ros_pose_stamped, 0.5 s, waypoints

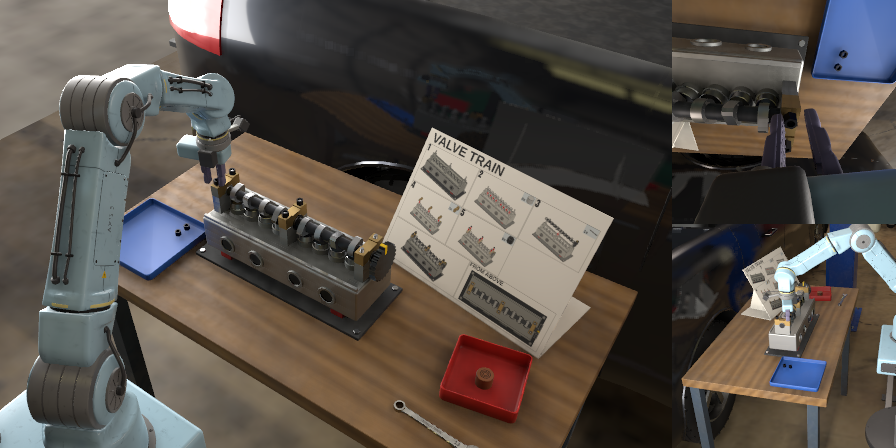R 578 196 191, 0 0 -100, -30 96 0, 21. Base. Camera -224 -666 1030, 63 44 -64, 57 -82 0
pose: {position: {x: 0.5783, y: 0.1956, z: 0.1908}, orientation: {x: -0.150, y: 0.989, z: 0.000, w: 0.002}}
gripper: {position: 0.0211}
base: {forward: 0.0000, left: 0.0000, turn_left: 0.000}

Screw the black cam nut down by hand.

pose: {position: {x: 0.5858, y: 0.1972, z: 0.1908}, orientation: {x: -0.518, y: 0.856, z: -0.006, w: 0.000}}
base: {forward: 0.0000, left: -0.0001, turn_left: 0.000}
